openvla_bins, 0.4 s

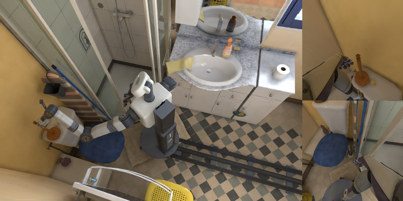R -209 56 1917, 19 88 43, -79 -12 60, 96, tips 15 -12 123, 21 106 124, 4 106 125, -13 107 122, -28 104 102. L -834 149 1594, -20 13 97, 76 -60 23, 90, tips 15 10 123, 21 -95 126, 4 -95 125, -13 -94 122, -28 -95 107. Base. Camera 2524, -8 -44 -89

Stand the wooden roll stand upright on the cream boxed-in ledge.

128 128 128 128 128 128 255 128 128 128 128 128 128 128 128 128 128 128 128 128 128 128 87 140 113 127 131 128 200 128 123 128 128 130 128 128 128 128 128 130 128 128 128 128 128 128 128
